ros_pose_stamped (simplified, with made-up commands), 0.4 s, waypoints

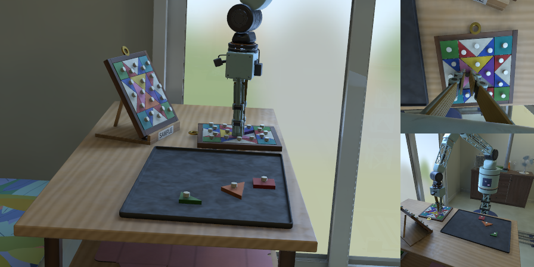R 824 -338 804, 0 0 -100, -17 -99 0, 13. Camera 863 1669 1293, 4 -97 -25, -100 -5 4
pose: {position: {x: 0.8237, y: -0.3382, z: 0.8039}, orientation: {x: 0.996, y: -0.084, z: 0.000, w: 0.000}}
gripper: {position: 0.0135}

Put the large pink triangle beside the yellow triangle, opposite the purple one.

pose: {position: {x: 0.8237, y: -0.3383, z: 0.8030}, orientation: {x: 0.996, y: -0.084, z: -0.001, w: 0.000}}
gripper: {position: 0.0258}
